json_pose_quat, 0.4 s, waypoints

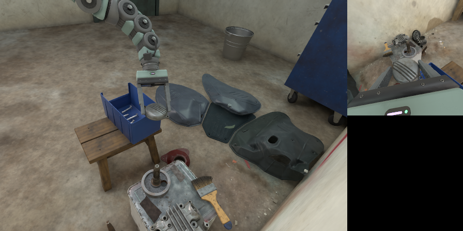R 295 -209 373, 51 -57 -64, -75 -66 0, 84. Base. Camera 556 -668 826, -28 69 -67, 89 45 9
{"arm": {"position": [0.295, -0.209, 0.373], "rotation": [0.174, 0.827, -0.371, 0.385], "gripper": 0.084}, "base": [0.000, 0.000, 0.000]}

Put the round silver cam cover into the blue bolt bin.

{"arm": {"position": [0.295, -0.210, 0.373], "gripper": 0.074}, "base": [-0.094, -0.055, 0.234]}
